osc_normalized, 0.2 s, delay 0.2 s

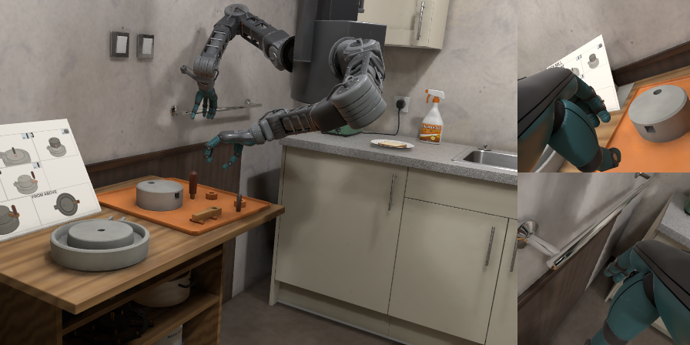R 302 -426 247, 19 -13 -97, -69 -72 -4, 96, tips 15 -12 123, 21 106 124, 4 106 125, -13 107 122. L 400 75 176, 35 -24 -90, -85 32 -42, 36, tips 15 -23 124, 21 -72 125, 4 -75 125, -12 -76 122. Base. Camera 941 1542 518, -41 -88 -23, -91 40 7

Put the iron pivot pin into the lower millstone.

[0.000, 0.000, 0.000, 0.000, 0.000, 0.000, -1.00, 0.000, 0.000, 0.000, 0.000, 0.000, 0.000, 0.000, 0.000, 0.000, 0.000, 0.000, 0.000, -0.228, -0.089, -0.150, 0.079, 0.050, -0.013, 0.13, 0.000, 0.000, 0.000, 0.000, 0.000, 0.000, 0.000, 0.000, 0.000, 0.000, 0.000, 0.000, 0.000, 0.000, 0.000]
